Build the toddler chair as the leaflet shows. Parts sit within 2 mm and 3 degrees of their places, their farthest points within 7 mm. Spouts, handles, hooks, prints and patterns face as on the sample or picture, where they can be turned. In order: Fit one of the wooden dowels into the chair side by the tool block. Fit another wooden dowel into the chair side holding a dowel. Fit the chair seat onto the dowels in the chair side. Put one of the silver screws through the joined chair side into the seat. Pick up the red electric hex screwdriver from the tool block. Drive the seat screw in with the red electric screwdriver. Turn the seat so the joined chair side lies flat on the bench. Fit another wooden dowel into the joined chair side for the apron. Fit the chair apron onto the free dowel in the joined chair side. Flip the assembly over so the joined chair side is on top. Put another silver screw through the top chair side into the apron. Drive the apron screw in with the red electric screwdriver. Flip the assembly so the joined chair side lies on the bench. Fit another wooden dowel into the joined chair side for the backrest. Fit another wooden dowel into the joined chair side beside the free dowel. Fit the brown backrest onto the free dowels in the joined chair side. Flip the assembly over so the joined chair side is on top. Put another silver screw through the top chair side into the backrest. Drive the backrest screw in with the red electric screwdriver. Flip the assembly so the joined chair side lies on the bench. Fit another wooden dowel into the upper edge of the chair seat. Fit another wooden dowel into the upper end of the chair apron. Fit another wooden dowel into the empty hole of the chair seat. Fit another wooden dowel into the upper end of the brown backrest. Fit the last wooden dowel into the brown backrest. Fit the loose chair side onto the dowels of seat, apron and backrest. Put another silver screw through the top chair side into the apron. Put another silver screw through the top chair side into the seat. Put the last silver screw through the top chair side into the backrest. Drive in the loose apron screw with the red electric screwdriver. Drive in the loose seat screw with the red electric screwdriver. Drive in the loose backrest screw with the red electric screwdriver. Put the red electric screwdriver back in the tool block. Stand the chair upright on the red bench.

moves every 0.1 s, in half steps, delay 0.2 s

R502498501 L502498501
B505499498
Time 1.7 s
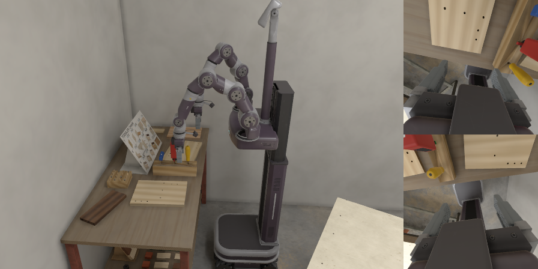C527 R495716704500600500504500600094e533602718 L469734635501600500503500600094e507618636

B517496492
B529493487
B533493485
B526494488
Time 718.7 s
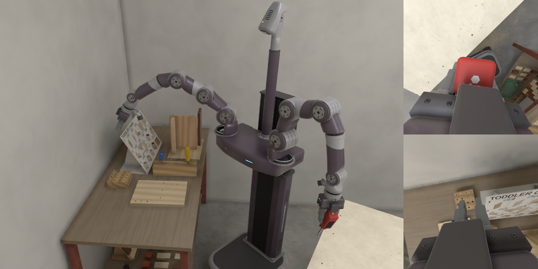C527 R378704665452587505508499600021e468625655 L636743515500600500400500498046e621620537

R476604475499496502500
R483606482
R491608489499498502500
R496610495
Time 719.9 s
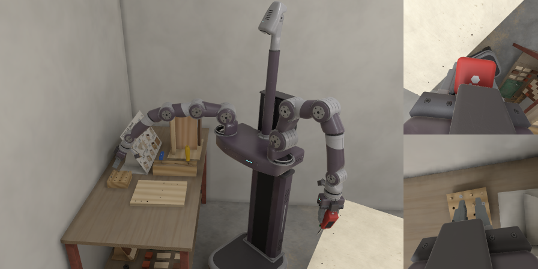C527 R369761655451587502504500600021e454670651 L636743515500600500400500498046e621620537

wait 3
R503498502
hold
R503498502
hold
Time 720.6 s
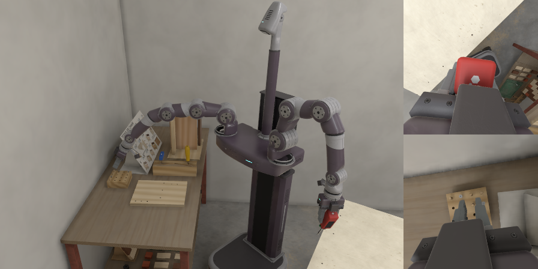C527 R369761655451587502504500600021e454670651 L636743515500600500400500498046e621620537

hold
R500504500
R500512500499500502500
R499522502
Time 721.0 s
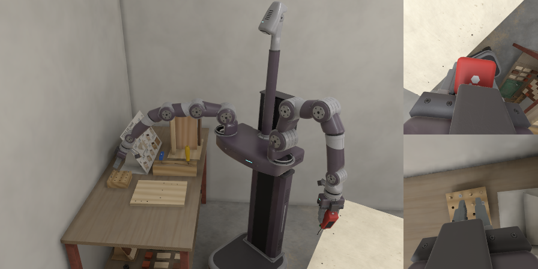C527 R370762656451587502505500600021e454670651 L636743515500600500400500498046e621620537

R499528502
R500534500
R500534500501498503500
R500528500e497528501 Le500498500
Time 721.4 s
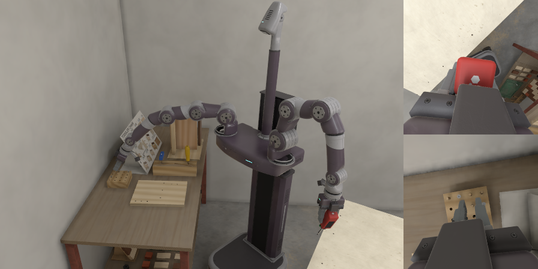C527 R369767656451587502504500600021e454675651 L636743515500600500400500498046e621620537

R502520501
R502514501
R499506502
R502502501
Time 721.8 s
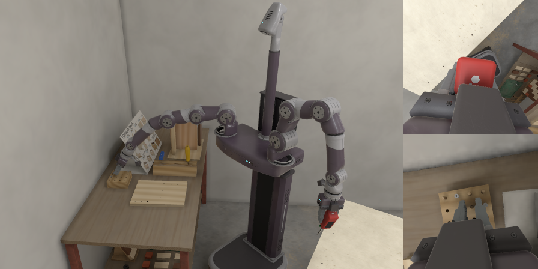C527 R369773655450586502504500600021e454682651 L636743515500600500400500498046e621620537

hold
hold
hold
R500498500500500500479
hold
